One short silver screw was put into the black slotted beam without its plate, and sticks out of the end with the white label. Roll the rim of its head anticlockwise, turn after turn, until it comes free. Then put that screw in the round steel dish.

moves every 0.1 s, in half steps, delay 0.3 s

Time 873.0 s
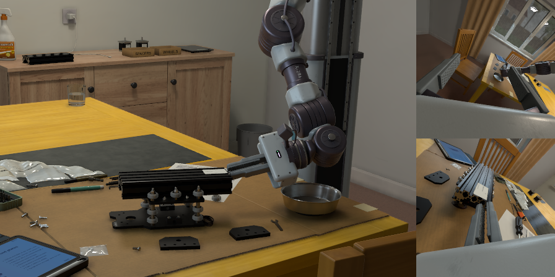C515 R512611592405522478469425558007e545543652 L694543622429507430431477568104e741514735

R500496503567484515500
R500496503518496504500
R499498502457510489500
R499498502414520480500
R499498502392526475500
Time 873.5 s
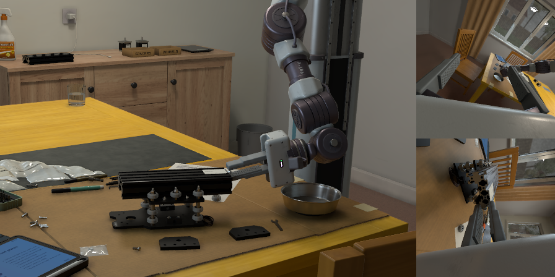C515 R512611592405523478481403482017e546541650 L694543622429507430431477568104e741514735

R500498503386526473500
R502498504386526473500
R500498503386526473500
R500498503386528473500
R499498502387528474500
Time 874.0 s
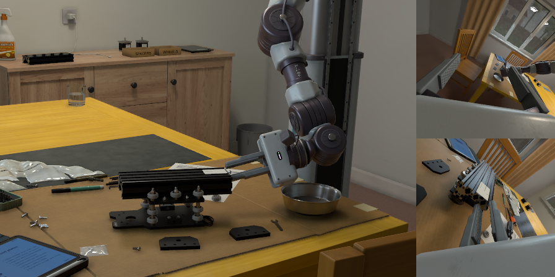C515 R512611592405523478468425558017e544542652 L694543622429507430431477568104e741514735

R500498503387526474500e534520512
R500498503387526474500
R500498503386526473500
R499496502385528475500
R500498503387528474500
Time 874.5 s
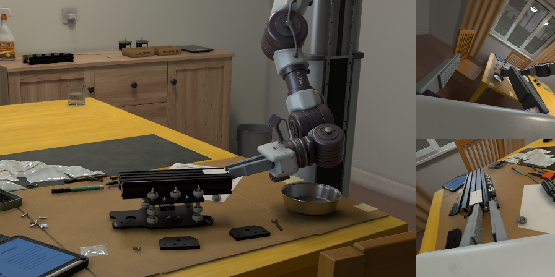C515 R512611593405523478481515597017e547545654 L694543622429507430431477568104e741514735

R500496503393526477490
R500496503433516485500
R500496503482504496500
R499498502543488511500
R499496502586478520500
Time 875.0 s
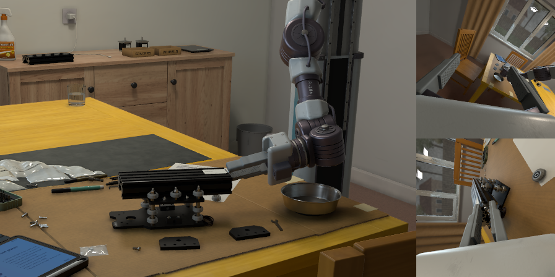C515 R512611593405523478511589543015e558550657 L694543622429507430431477568104e741514735

R499496502610474526500
R499496502616472528497
R499496502616472528500
R499496502614472527500
R499496502614474527500
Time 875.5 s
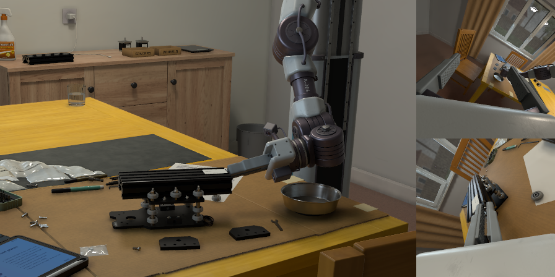C515 R512611593405523478494554584008e554549656 L694543622429507430431477568104e741514735

R500496503613474526500
R500496503613474526500
R500496503613472526500
R500496503613472526500
R500496503613474526500
